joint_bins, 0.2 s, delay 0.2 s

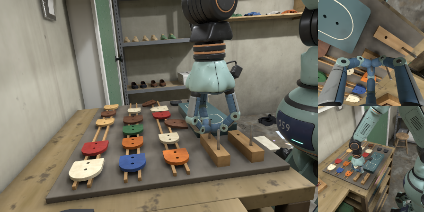R joints -21 21 118 -5 34 -64, 382 152 50, 0 0 -100, 1 100 0, 0, tips 0 -7 132, 8 4 132, -7 4 131. Torso joints 274. Base. Camera 525 537 229, -10 -96 -28, -99 12 -7

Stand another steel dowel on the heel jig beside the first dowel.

128 119 126 129 139 127 0 128 128 128 128 128 128 128 128 128 128 128 128 128
